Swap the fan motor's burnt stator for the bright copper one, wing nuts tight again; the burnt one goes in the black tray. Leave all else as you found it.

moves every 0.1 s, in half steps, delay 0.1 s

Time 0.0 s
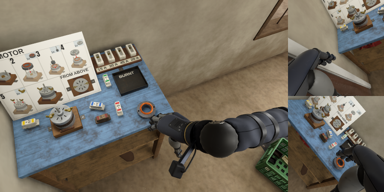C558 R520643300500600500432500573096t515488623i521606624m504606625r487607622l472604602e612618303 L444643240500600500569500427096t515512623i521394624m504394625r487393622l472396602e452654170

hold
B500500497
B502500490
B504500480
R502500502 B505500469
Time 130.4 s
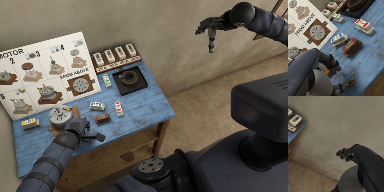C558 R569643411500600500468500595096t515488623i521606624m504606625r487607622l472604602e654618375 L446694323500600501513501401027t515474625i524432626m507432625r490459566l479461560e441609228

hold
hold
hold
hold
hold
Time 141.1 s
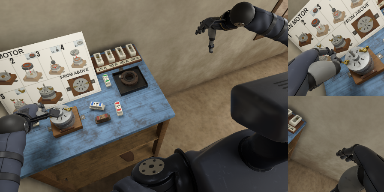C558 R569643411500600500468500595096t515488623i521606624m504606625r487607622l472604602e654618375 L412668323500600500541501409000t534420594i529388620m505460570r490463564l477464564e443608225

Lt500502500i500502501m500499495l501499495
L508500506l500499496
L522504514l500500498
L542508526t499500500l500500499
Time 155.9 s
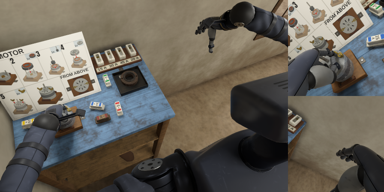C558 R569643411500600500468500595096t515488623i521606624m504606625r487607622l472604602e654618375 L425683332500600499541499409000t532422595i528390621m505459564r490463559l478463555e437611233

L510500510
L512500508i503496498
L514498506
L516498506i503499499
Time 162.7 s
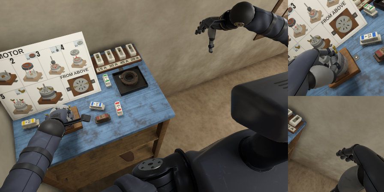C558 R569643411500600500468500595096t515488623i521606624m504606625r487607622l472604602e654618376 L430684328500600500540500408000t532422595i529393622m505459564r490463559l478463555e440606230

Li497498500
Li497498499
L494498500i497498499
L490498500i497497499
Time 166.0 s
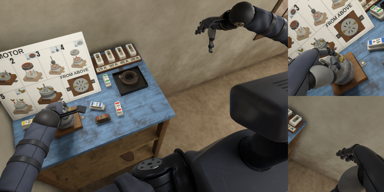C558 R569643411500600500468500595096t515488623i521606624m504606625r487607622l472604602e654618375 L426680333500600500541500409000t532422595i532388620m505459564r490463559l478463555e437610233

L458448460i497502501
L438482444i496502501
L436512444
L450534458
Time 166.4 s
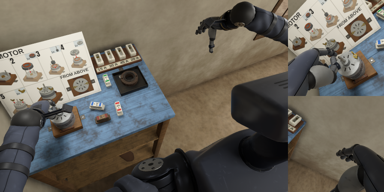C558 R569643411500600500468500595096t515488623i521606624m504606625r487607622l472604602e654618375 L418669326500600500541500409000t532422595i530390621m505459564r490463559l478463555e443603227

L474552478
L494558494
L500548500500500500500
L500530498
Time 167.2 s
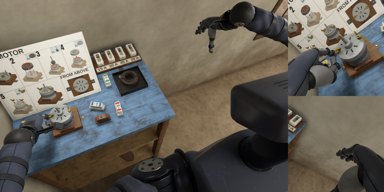C558 R569643411500600500468500595096t515488623i521606624m504606625r487607622l472604602e654618375 L411683320500600500541500409000t532422595i529390621m505459564r490463559l478463555e442604227

L500500502
L496500504
L492500506
L490500506
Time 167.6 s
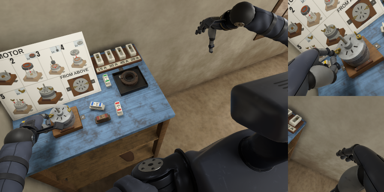C558 R569643411500600500468500595096t515488623i521606624m504606625r487607622l472604602e654618375 L411683320500600500541500409000t532422595i529390621m505459564r490463559l478463555e442605227

L490500506
L492500508
L494500510
L496500512
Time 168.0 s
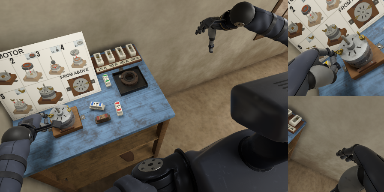C558 R569643411500600500468500595096t515488623i521606624m504606625r487607622l472604602e654618375 L409683322500600500541500409000t532422595i528391622m505459564r490463559l478463555e441606228

L498500514i501497499
L500500514i501496498
L502500512i501495498
L506500512i501494498
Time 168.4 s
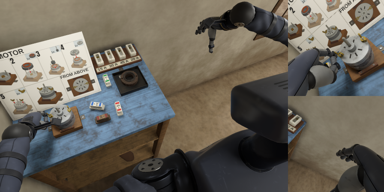C558 R569643411500600500468500595096t515488623i521606624m504606625r487607622l472604602e654618375 L408683324500600500541500409000t532422595i528394623m505459564r490463559l478463555e440608230

L506498512
L508498512i502494498
L512500510
L514500506
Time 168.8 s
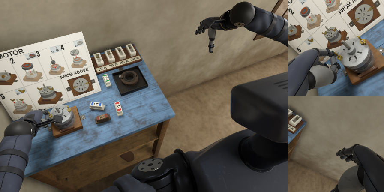C558 R569643411500600500468500595096t515488623i521606624m504606625r487607622l472604602e654618375 L409683326500600500541500409000t532422595i527391622m505459564r490463559l478463555e439609231

L516500506i503496498
L516498504
L516498502i504498499
L514498498i504500500
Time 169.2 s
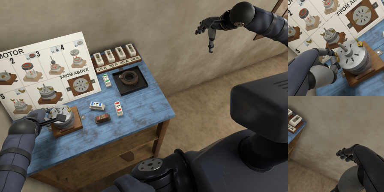C558 R569643411500600500468500595096t515488623i521606624m504606625r487607622l472604602e654618375 L411683327500600500541500409000t532422595i528386620m505459564r490463559l478463555e439609231

L516500496i503502500
L516500494i503504501
L512500492
L510500490i502503501
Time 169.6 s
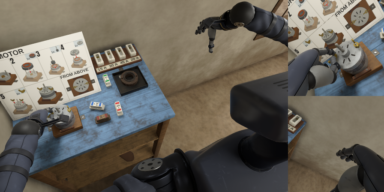C558 R569643411500600500468500595096t515488623i521606624m504606625r487607622l472604602e654618375 L414683326500600500541500409000t532422595i530385619m505459564r490463559l478463555e440608230

L510500488
L508500488
L504500486i500504502
L502500486i500505502
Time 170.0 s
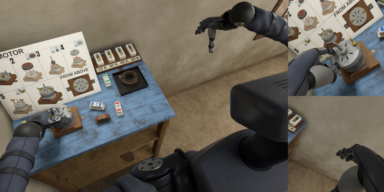C558 R569643411500600500468500595096t515488623i521606624m504606625r487607622l472604602e654618375 L415683324500600500541500409000t532422595i531385618m505459564r490463559l478463555e441606229

L500500486i499506503
L498502486i498507503
L496502486i497508504
L492500488i497509504
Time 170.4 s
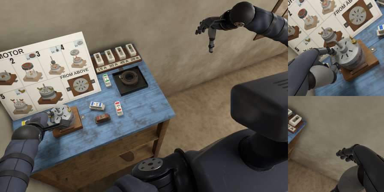C558 R569643411500600500468500595096t515488623i521606624m504606625r487607622l472604602e654618375 L415683322500600500541500409000t532422595i532385619m505459564r490463559l478463555e442604228

L490500488i496510504
L488502490i496509503
L486502494
L486500498i497503501
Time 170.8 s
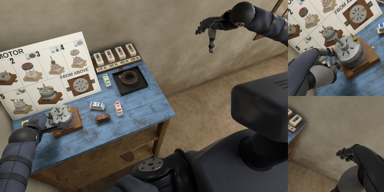C558 R569643411500600500468500595096t515488623i521606624m504606625r487607622l472604602e654618375 L413683320500600500540500408000t532422595i530394623m505459564r490463559l478463555e443604227

L486500500i497502501
L486500502i497501500
L488500504i497500500
L490500506i499497499
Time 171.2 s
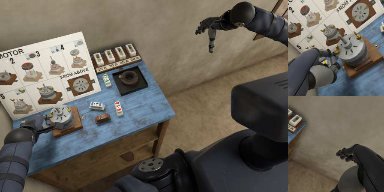C558 R569643411500600500468500595096t515488623i521606624m504606625r487607622l472604602e654618375 L411683320500600500540500409000t532422595i527399624m505459564r490463559l478463555e442605227

L492500506i500495499
L492500510i501493498
L494498512i501492498
L496498514i502491497
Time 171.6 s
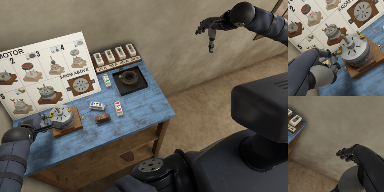C558 R569643411500600500468500595096t515488623i521606624m504606625r487607622l472604602e654618375 L409683321500600500541500409000t532422595i526400624m505459564r490463559l478463555e441606228

L498498516i503491497
L502498516i503490497
L506498514i503490496
L508498512i503490496
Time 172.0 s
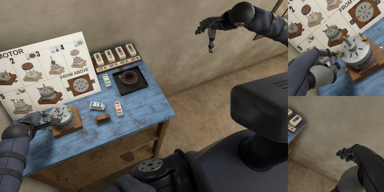C558 R569643411500600500468500595096t515488623i521606624m504606625r487607622l472604602e654618375 L408683324500600499541499409000t532422595i527395623m505459564r490463559l478463555e440608230

L508498512i503491496
L510500510i503493497
L512500508i503495498
L514500506i503497499
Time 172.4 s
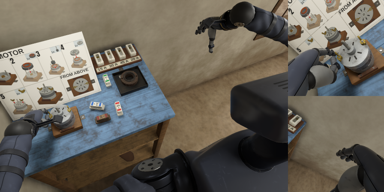C558 R569643411500600500468500595096t515488623i521606624m504606625r487607622l472604602e654618375 L409683326500600500541500409000t532422595i528386620m505459564r490463559l478463555e439609231

L514500506i503498499
L514500504
L514500500i503500499
L514500496i503502500
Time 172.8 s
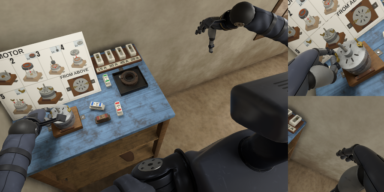C558 R569643411500600500468500595096t515488623i521606624m504606625r487607622l472604602e654618375 L411683327500600500541500409000t532422595i529383619m505459564r490463559l478463555e439609231

L514500494
L512498494i501504501
L510498492i501504502
L508500490i500505502
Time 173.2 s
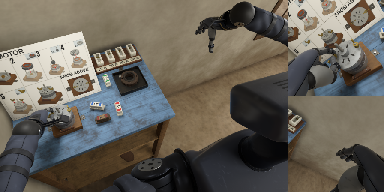C558 R569643411500600500468500595096t515488623i521606624m504606625r487607622l472604602e654618375 L414683326500600500541500409000t532422595i531384618m505459564r490463559l478463555e440608230

L508500488
L506500488i500506503
L502500488i500506503
L500500486i499507503
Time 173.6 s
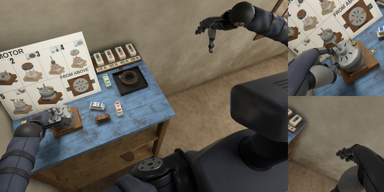C558 R569643411500600500468500595096t515488623i521606624m504606625r487607622l472604602e654618375 L415683324500600500541500409000t532422595i530385618m505459564r490463559l478463555e441606229

L498500484i499509504
L496502486i498509504
L492502488i497510504
L490500490i497508503
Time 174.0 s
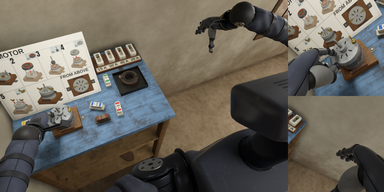C558 R569643411500600500468500595096t515488623i521606624m504606625r487607622l472604602e654618375 L415683322500600500540500409000t532422595i531389621m505459564r490463559l478463555e442604228

L488500490i497506502
L486500492i497504501
L486500496i497503501
L486500500
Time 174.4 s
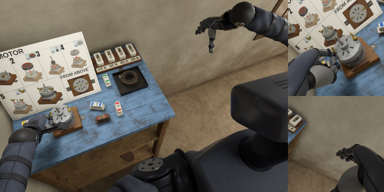C558 R569643411500600500468500595096t515488623i521606624m504606625r487607622l472604602e654618375 L413683320500600500540500408000t532422595i529398624m505459564r490463559l478463555e443604227

L486500500i497500500
L488500500i497498499
L488500504i498493498
L490500508i501492497
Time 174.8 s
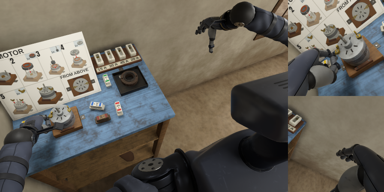C558 R569643411500600500468500595096t515488623i521606624m504606625r487607622l472604602e654618375 L411683320500600500540500409000t532422595i527398624m505459564r490463559l478463555e442605227

L490498510
L494498512i502491497
L496498514i503491497
L498498514i503491497
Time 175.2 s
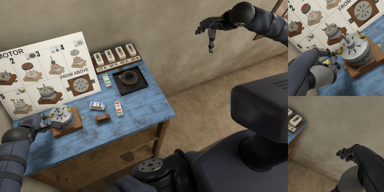C558 R569643411500600500468500595096t515488623i521606624m504606625r487607622l472604602e654618375 L408683321501600499541499409000t532422595i526396623m505459564r490463559l478463555e441606228

L500498514i503491497
L502498514i503492497
L504498514i503493497
L506498514i502494497
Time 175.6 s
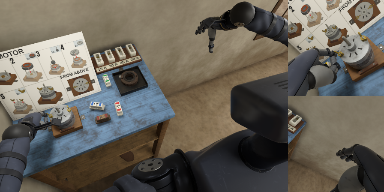C558 R569643411500600500468500595096t515488623i521606624m504606625r487607622l472604602e654618375 L408683324500600499541499409000t532422595i528390622m505459564r490463559l478463555e440608230

L508498512i502496498
L510500510
L512500508i502498499
L514500506i502499499
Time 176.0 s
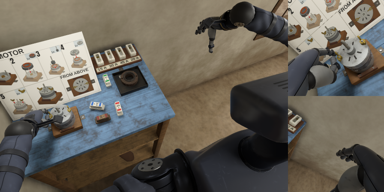C558 R569643411500600500468500595096t515488623i521606624m504606625r487607622l472604602e654618375 L409683326500600500541500409000t532422595i529387620m505459564r490463559l478463555e439609231

L514500506i502500500
L514500504
L516498500i502501500
L516498498i502502500
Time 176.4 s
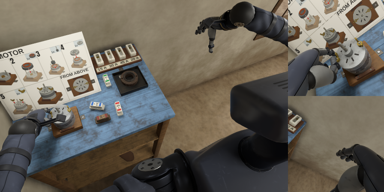C558 R569643411500600500468500595096t515488623i521606624m504606625r487607622l472604602e654618375 L411683327500600500541500409000t532422595i529387620m505459564r490463559l478463555e439609231

L516500496i502503501
L514500494i502502501
L512500492
L512500490i502503501
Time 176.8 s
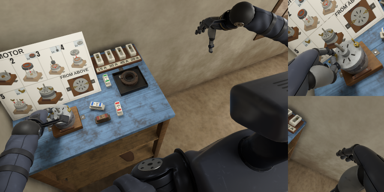C558 R569643411500600500468500595096t515488623i521606624m504606625r487607622l472604602e654618375 L413683326500600500541500409000t532422595i529386619m505459564r490463559l478463555e440608230

L512500488i502505502
L510500486
L504500486
L502502486i500506503
